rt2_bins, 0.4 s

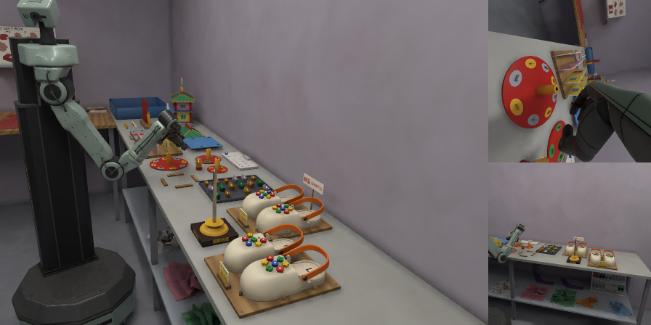R 197 532 101, 3 64 -77, -100 8 3, 13, tips 22 34 129, 23 79 131, 8 52 90, -13 49 80. Base. Camera 1800 -407 667, -72 61 -33, 63 77 4

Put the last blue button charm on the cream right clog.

0 128 150 127 114 129 94 227 128 128 128 128 128 128 128 128 128 128 128 128 128 128 128
